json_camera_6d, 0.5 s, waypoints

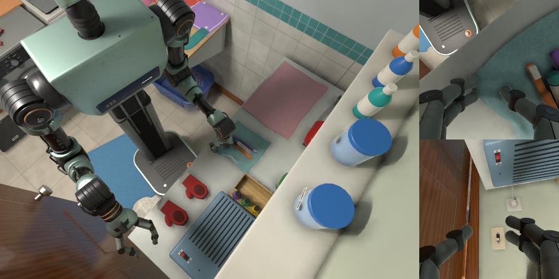R -202 332 752, 50 78 38, 76 -60 24, 45, tips 0 -32 145, 12 31 146, -12 30 146. L 58 43 1215, -2 39 92, 98 -18 10, 29, tips 0 23 145, 12 -22 147, -12 -22 147. Base. Camera 2033, 0 -37 -93
{"right": {"position": [-0.202, 0.332, 0.752], "rotation": [-0.416, -0.175, 0.892, 0.762, -0.602, 0.237], "gripper": 0.045, "thumb": [0.000, -0.032, 0.145], "index": [0.012, 0.031, 0.146], "middle": [-0.012, 0.030, 0.146]}, "left": {"position": [0.058, 0.043, 1.215], "rotation": [-0.208, -0.902, 0.379, 0.978, -0.185, 0.098], "gripper": 0.029, "thumb": [0.000, 0.023, 0.145], "index": [0.012, -0.022, 0.147], "middle": [-0.012, -0.022, 0.147]}, "base": [0.000, 0.000, 0.000]}

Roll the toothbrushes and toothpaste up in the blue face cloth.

{"right": {"position": [-0.202, 0.332, 0.752], "rotation": [-0.416, -0.176, 0.892, 0.762, -0.602, 0.237], "gripper": 0.045, "thumb": [0.000, -0.032, 0.145], "index": [0.012, 0.031, 0.147], "middle": [-0.012, 0.031, 0.146]}, "left": {"position": [0.060, 0.047, 1.224], "rotation": [-0.208, -0.901, 0.380, 0.978, -0.185, 0.098], "gripper": 0.029, "thumb": [0.000, 0.024, 0.146], "index": [0.012, -0.022, 0.146], "middle": [-0.012, -0.022, 0.146]}, "base": [0.000, 0.000, 0.000]}
